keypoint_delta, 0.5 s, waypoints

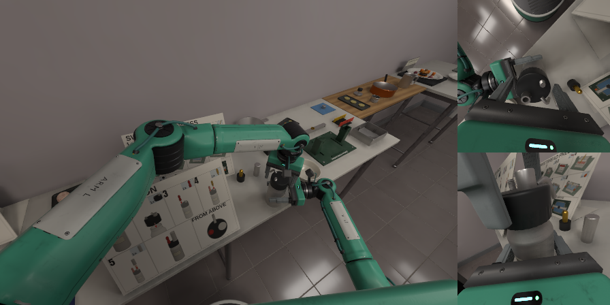R 172 637 421, -99 15 6, 6 0 100, 69. L 192 553 421, 0 100 1, -90 0 43, 85. Base. Camera 706, 0 70 71, 100 0 0

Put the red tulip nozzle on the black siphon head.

R499500500501500512500500490 L500474500500500500500500500 B500500500
